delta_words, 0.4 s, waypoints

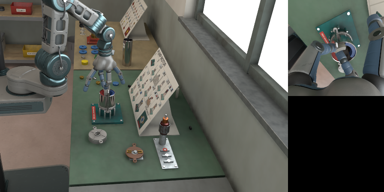R -128 769 1398, 2 100 -2, 49 -3 -87, 2, tips 0 -10 157, 97 0 156, 0 11 157, -97 0 156. Base. Camera 919, 4 50 86, 100 -8 0

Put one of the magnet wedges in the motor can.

R right 1 down 2 tipaway 0 close 2t500508496i501500500m500487493r499500500 B500500500
